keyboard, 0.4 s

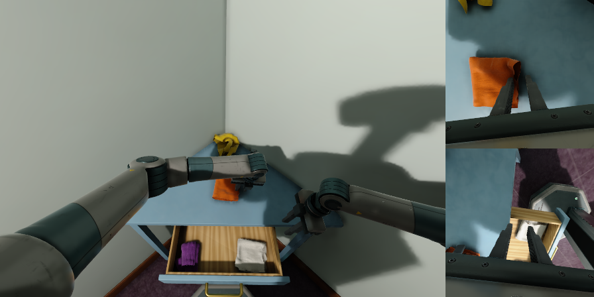R 240 724 249, -24 97 0, -2 0 -100, 34. L 82 774 438, -11 97 21, 99 12 -2, 28. Base. Head 0 49. Camera 1596, 0 75 66, 100 0 0

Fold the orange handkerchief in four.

L> d4 r14 s2 k1 q1 l1
